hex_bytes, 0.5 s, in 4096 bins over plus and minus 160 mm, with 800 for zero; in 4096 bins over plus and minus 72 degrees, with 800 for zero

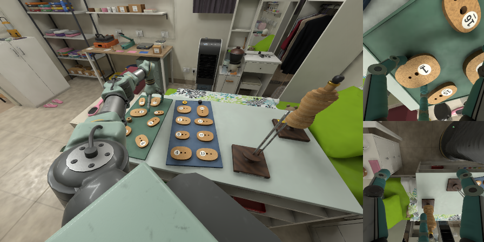R 569 111 -11, 0 100 0, -73 0 68, 142, tips 0 -82 147, 71 41 147, -71 41 147. L -194 519 705, 0 100 1, -16 2 -99, 121, tips 0 112 126, 42 -22 147, -42 -22 147. Base. Head 43 45. Camera 543, 0 71 70, 100 0 0

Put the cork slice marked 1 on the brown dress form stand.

80080080080080080000080080080080080080080080080091289C46E7FC80283E403800800800800800800800800800800800800800800
